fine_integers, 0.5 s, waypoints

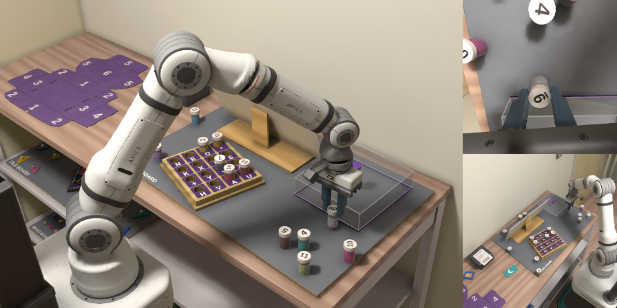R 502 -302 75, 0 0 -100, -1 100 0, 28. Base. Camera -397 -885 996, 57 58 -58, 68 -73 -5
50175,-30180,7508,214,-31385,-38,2754,0,0,0

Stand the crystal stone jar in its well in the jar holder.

46371,-14600,11249,214,-31384,-37,2329,24,0,0
